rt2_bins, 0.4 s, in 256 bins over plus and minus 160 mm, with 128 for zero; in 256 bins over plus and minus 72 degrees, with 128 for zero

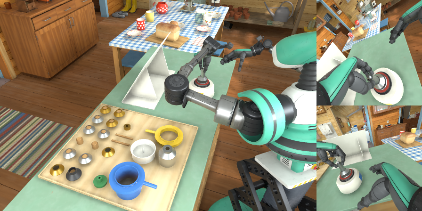R 612 -72 138, -28 71 -65, 92 39 4, 96, tips 15 -12 123, 21 106 124, 4 106 125, -13 107 122, -28 104 102. L 596 113 163, 0 -2 -100, -98 19 -1, 15, tips 15 -29 124, 24 -59 125, 6 -60 125, -10 -43 56, -22 -42 51. Base. Camera -423 748 858, 73 -27 -63, -35 -94 0

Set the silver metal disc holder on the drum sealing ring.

0 128 128 128 128 128 128 0 128 128 128 128 128 128 128 128 128 128 128 128 128 128 128 128 128 120 128 128 128 254 128 128 128 128 128 128 128 128 128 128 128 128 128 128 128 128 128 128
